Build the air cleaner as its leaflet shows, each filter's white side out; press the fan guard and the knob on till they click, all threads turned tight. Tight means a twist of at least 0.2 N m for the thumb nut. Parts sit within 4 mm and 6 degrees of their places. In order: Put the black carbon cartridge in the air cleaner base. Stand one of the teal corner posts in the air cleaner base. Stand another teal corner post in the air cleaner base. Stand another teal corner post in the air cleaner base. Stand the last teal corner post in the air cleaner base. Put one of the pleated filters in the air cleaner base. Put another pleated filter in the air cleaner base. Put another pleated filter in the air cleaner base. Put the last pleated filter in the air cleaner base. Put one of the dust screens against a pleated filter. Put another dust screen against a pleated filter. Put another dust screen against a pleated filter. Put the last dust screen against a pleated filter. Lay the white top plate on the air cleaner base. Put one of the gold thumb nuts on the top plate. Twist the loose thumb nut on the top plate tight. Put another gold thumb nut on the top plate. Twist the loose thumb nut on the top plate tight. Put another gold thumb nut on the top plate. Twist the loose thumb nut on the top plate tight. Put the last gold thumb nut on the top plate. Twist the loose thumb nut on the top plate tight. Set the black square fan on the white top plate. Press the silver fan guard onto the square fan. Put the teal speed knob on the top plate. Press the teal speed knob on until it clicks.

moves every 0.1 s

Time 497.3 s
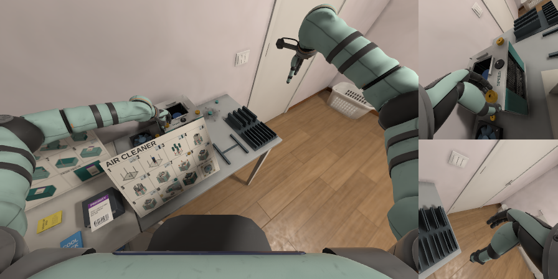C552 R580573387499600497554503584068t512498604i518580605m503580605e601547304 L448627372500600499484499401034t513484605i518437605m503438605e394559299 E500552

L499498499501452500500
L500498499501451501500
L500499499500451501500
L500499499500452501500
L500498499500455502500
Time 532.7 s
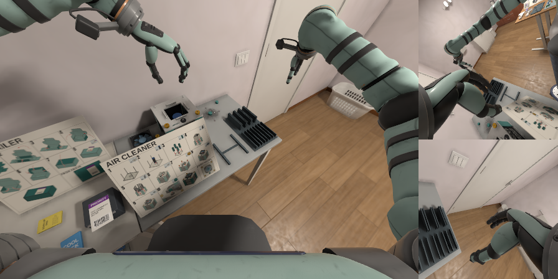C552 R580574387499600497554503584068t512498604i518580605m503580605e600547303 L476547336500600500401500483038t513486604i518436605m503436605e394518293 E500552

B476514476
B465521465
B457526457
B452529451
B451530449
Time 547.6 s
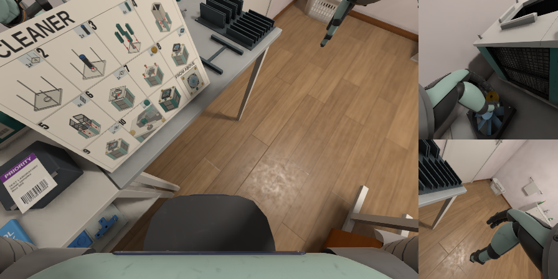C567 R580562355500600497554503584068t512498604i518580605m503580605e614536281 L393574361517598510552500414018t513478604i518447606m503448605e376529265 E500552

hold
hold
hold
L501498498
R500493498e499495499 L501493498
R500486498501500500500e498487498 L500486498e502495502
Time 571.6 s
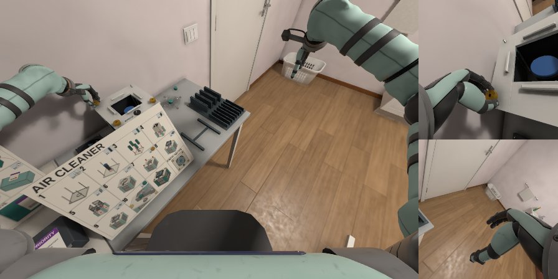C555 R580572381499600497554503584068t512498604i518580605m503580605e605542299 L375606374500600499511499401017t513474604i519445605m503445605e377557277 E500552

L501498498500546499500
L501498498501541500500
L502498498501530500500
L502498498500514500500
hold
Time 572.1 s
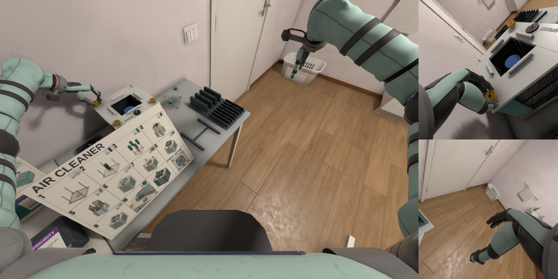C555 R580572381499600497554503584068t512498604i518580605m503580605e605542298 L375606374500600500443500418017t512475604i519446605m503445605e386560288 E500552

hold
Lt501487496i499510497m500506498
Lt501496499i499504499m500502499
Lt500501500i500499500m500499500
Lt500501500i500499500
Lt500501500i500498500m500498500
Lt500502500i500498500m500497500
Lt500506500i500495500m500494500
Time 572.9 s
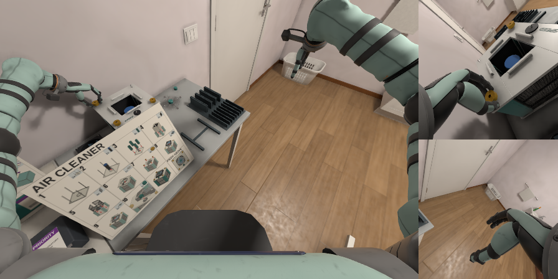C555 R580572381499600497554503584068t512498604i518580605m503580605e605542299 L375606374500600500443500418024t512479604i519442605m503442605e386559289 E500552

Li500495500
Lt501504500
Li499498500
hold
hold
L501498498500498500500
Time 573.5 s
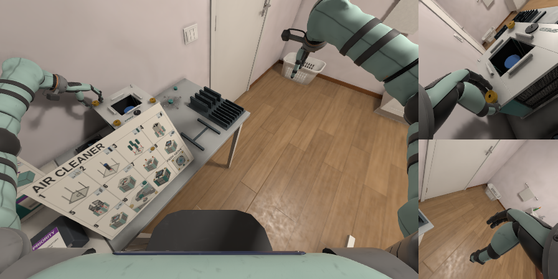C555 R580572381499600497554503584068t512498604i518580605m503580605e605542299 L375606374500600500443500418033t513483604i518438605m503437605e387559289 E500552

L500498498500484500500
L500498498500470500500
L501497498501460500500
L502498498501454500500
L503498498501452500500
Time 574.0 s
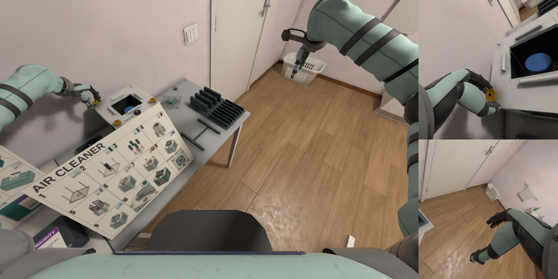C555 R580572381499600497554503584068t512498604i518580605m503580605e605542299 L375606374499600499498499400033t513483604i518438605m503437605e378557278 E500552

L503498500501452499500e501487504
L501498500501452499500
L500498500500451500500
L500498500500451501500
L501497499500451501500
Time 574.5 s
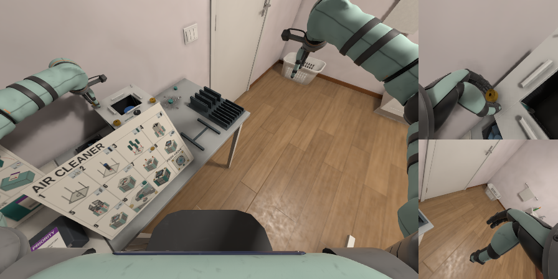C555 R580572381499600497554503584068t512498604i518580605m503580605e605542299 L375606374501600501584500445033t513483604i518438605m503437605e382554284 E500552

L501497499499451501500
L501498499499452500500
L502498499499456500500
L502498498499463501500
L502498497499479501500
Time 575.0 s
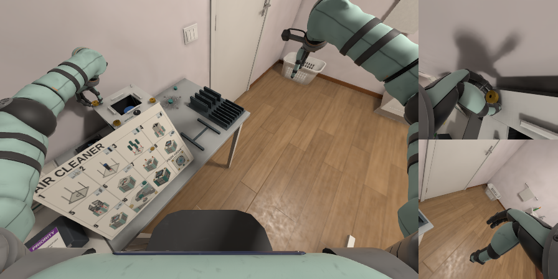C555 R580572381499600497554503584068t512498604i518580605m503580605e605542299 L375605374500600501599500517033t513483604i518438605m503437605e402555302 E500552

L502498496499493500500
hold
hold
Lt500498500i500503500m500503500
Lt500496500i500505500m500505500
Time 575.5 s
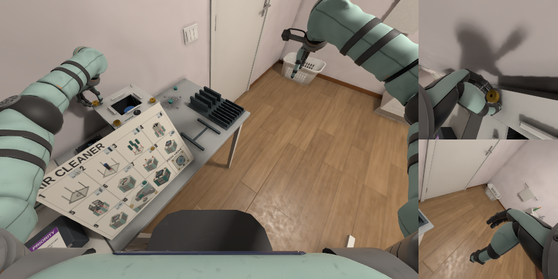C555 R580572381499600497554503584068t512498604i518580605m503580605e605542299 L375605374500600500597500523031t513482604i518439605m503439605e405555304 E500552

Li500505500
Lt500496500i500505500m500505500
Li500505500m500505500
Lt500497500i501500500
Lt500497500i500499499
Lt500498500i500505499
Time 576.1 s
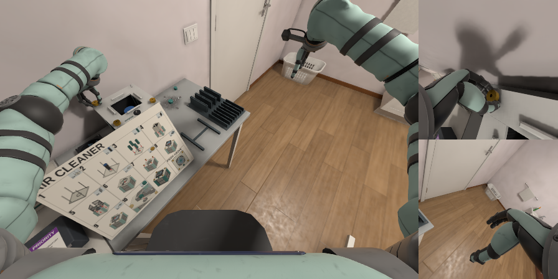C555 R580572381499600497554503584068t512498604i518580605m503580605e605542299 L375605374500600500597500523022t513478604i518443606m503445605e405555304 E500552

Lt500491498i499510498m501503499
Lt501488496i499512497m501505498
Lt501487496i499512497
Lt501486496
L501498497500502500500
L501499498500515500500i500512496
L501499498500530500500t501486496m500505498
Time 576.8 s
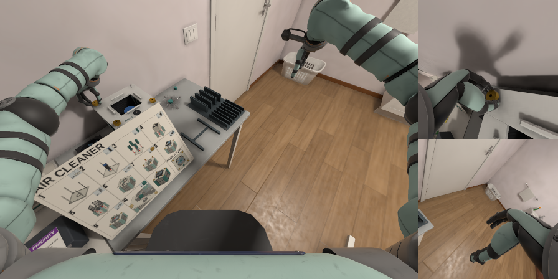C555 R580572381499600497554503584068t512498604i518580605m503580605e605542298 L375605374500600500599500513018t513476604i518444605m504446605e401556301 E500552

L500499497500540500500t501485495i499513496e459496469
L500499497500546499500t501483495i499514496m500506498
L501499498500548499500
L501498498500549499500t500484495i499515495
L501499498500549499500
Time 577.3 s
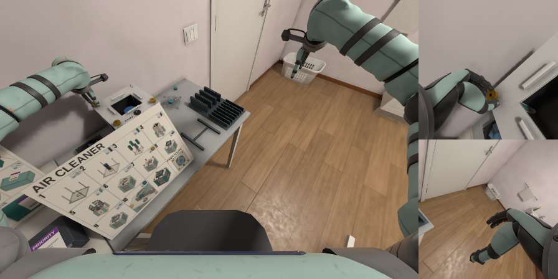C555 R580572381499600497554503584068t512498604i518580605m503580605e605542299 L375605374500600499575500434017t514475604i519444606m503446605e382554284 E500552

L501499498501549499500
L502499497501549499500
L502499498500548499500
L501498498500548500500
L501498498500548500500
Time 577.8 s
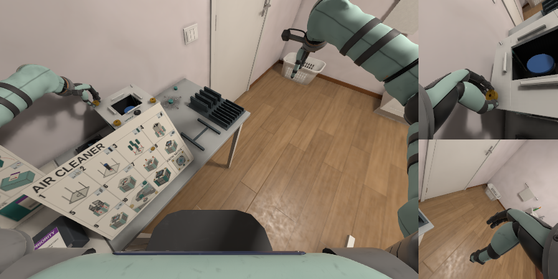C555 R580572381499600497554503584068t512498604i518580605m503580605e605542299 L375605374499600499492499400017t512475604i519444605m503445605e378556278 E500552

L501499498500543499500
L501498498500536499500
L502498498500521500500t504485495m501507497
L503499497500507500500
L502498497
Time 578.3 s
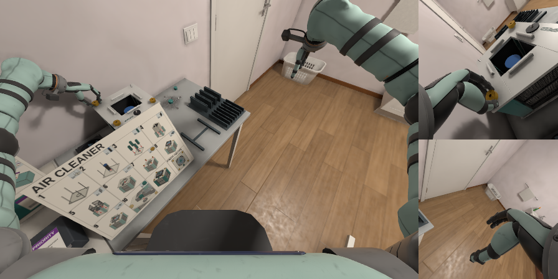C555 R580572381499600497554503584068t512498604i518580605m503580605e605542298 L375606374501600500443500418017t512475604i519445605m503446605e386559288 E500552

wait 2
Lt503488496i498510497m501505498
Lt501496499i499503499m500502499
Lt500501500i500499500m500499500
Li501499500m500499500
Lt500501500i501499500m500498500
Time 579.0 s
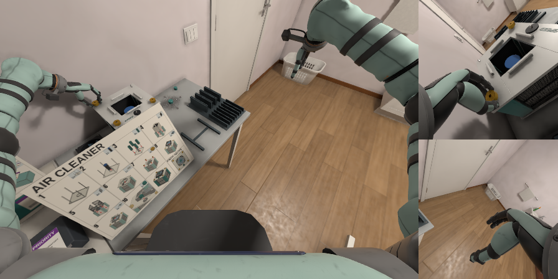C555 R580572381499600497554503584068t512498604i518580605m503580605e605542299 L375606374501600500443500418021t512477604i519443606m503444605e387559288 E500552

Lt500502500i500498500m500498500
Lt501506500i500495500m500494500
Li499495500m501494500
hold
Lm501499500
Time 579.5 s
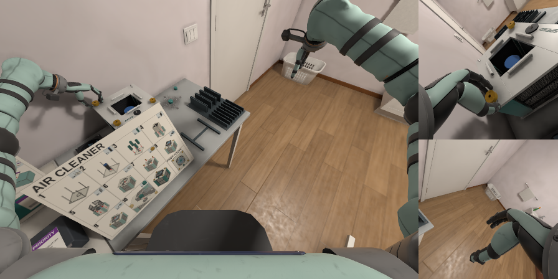C555 R580572381499600497554503584068t512498604i518580605m503580605e605542299 L375606374500600500443500418031t513482604i519438606m503438605e386559289 E500552

Lt500501501
hold
L501498498500498500500
L500498498500485500500
L500498498500470501500
L501498498501460501500
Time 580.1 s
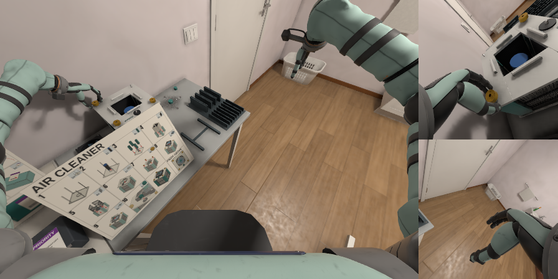C555 R580572381499600497554503584068t512498604i518580605m503580605e605542299 L375606374500600499458499409033t513484605i518438606m504437605e381559282 E500552

L502498497501454500500
L502498498501452499500
L502498500501452499500
L501498500500452500500
L501498500500451500500
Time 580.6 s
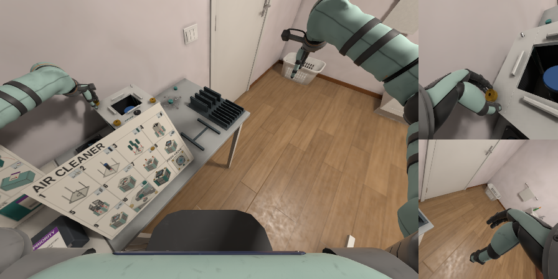C555 R580572382499600497554503584068t512498604i518580605m503580605e605542299 L375606374501600499550499413033t513483605i518438606m504437605e378553279 E500552

L500497500500451501500e521500528
L500497499500451501500
L501497499500451501500
L501498499499452501500
L501498498499456501500
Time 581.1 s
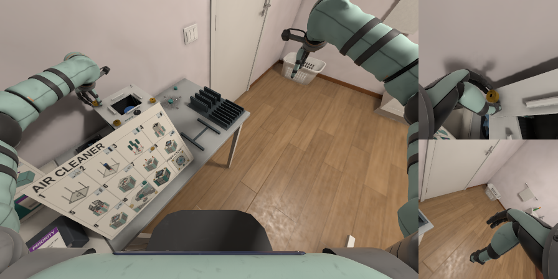C555 R580572381499600497554503584068t512498604i518580605m503580605e605542299 L375605374501600501598500479033t513483605i518438606m504437605e392554295 E500552

L502498498499463500500
L502498497499478500500
hold
hold
hold
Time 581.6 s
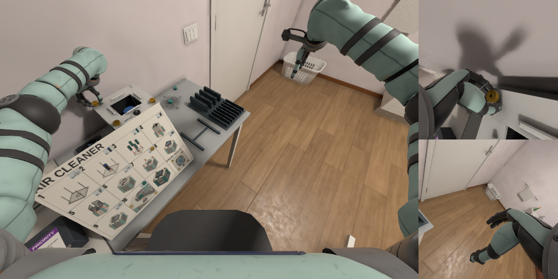C555 R580572381499600497554503584068t512498604i518580605m503580605e605542298 L375605374500600501597500523033t513483605i518438606m504437605e404554304 E500552

hold
hold
Lt500494500i499506500m500505500
hold
Lt500494500i500506500m500505500
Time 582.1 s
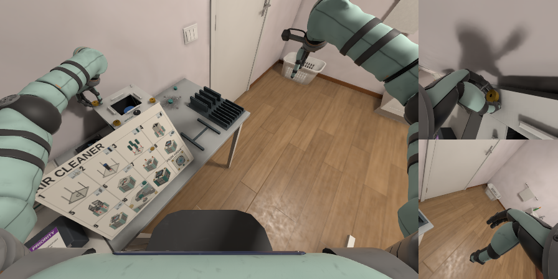C555 R580572381499600497554503584068t512498604i518580605m503580605e605542299 L375605374500600500597500523025t513480605i518442606m504441605e405554304 E500552

Lt500495500i500505500m500505500
Lt500496499i500504499m500501500
Lt501488496i500508497m500502498
Lt501481494i499512496m500504498
Lt501481493i499513496
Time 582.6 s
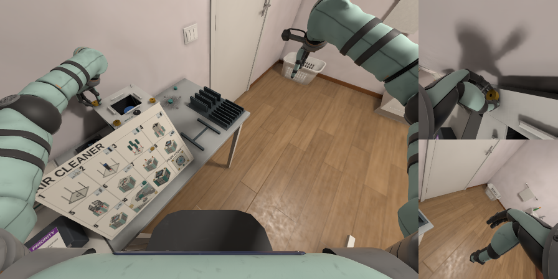C555 R580572381499600497554503584068t512498604i518580605m503580605e605542299 L375606374500600500597500523018t513476604i518444605m504445604e405555304 E500552

Lt502481493i499514495m500504499
L500498498i500515495m500504499
L500498498500508500500
L500498498500523500500
L500498498500536500500e461497473
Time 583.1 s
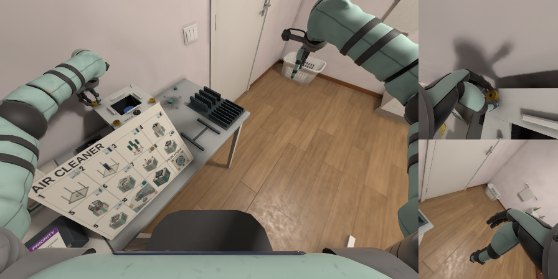C555 R580572381499600497554503584068t512498604i518580605m503580605e605542299 L375606374500600500600500507017t512475604i518444605m503447604e398555300 E500552

L500498498500544499500
L500498498500548499500
L501498498501549499500
L501498498501549499500
L501498498500549499500
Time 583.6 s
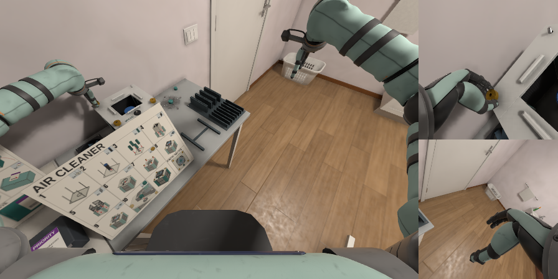C555 R580572381499600497554503584068t512498604i518580605m503580605e605542299 L375606374500600499562500422017t512475604i519444605m503447604e381553283 E500552

L502498498500549500500
L502498498501549499500
L502498498501549499500
L501498498501549500500t505483494i498516495m500505498
L501498499500547500500
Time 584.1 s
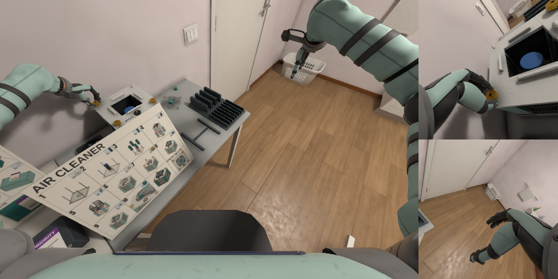C555 R580572381499600497554503584068t512498604i518580605m503580605e605542299 L374606374499600500475499403017t513474604i518443605m503446604e378557279 E500552

L502498499500542499500
L503498498501529499500
L503498497501513500500
hold
L503497497499501501500
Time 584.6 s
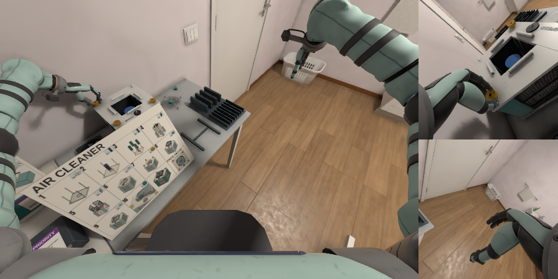C555 R580572381499600497554503584068t512498604i518580605m503580605e605542298 L375606374501600500443501418017t513474604i517443605m503447604e387559288 E500552

Lt502483495
hold
hold
Lt502491497i500508498m501502499
Lt501500500i500499500m500501500
Lt501501500i500499500m500499500
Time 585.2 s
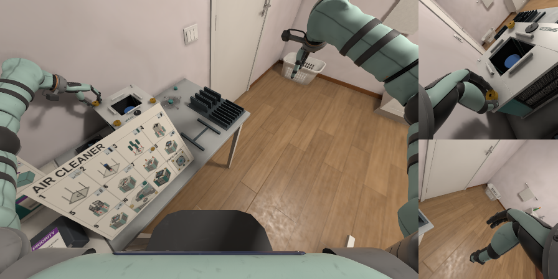C555 R580572381499600497554503584068t512498604i518580605m503580605e605542298 L375606374501600500443500418018t512476604i517443605m503446604e387559289 E500552

Lt501501500i500498500m500498500
Lt501501500i500498500m500498500
Lt501502500i500497500m500498500
Lt500506500i500495500m500494500
Lt500506500i501497500m501492500
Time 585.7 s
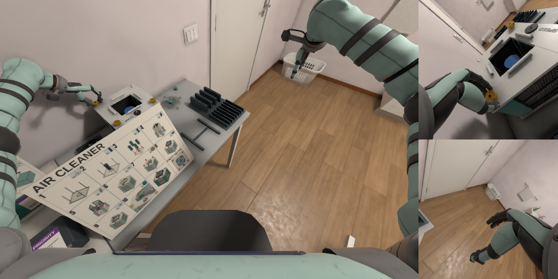C555 R580572381499600497554503584068t512498604i518580605m503580605e605542299 L375606374500600500443500418026t513479604i517438605m502442604e387559289 E500552

Li501499500m501495501
hold
hold
Lt500501500m500501500
L501498499500491500500
L500498499500476500500
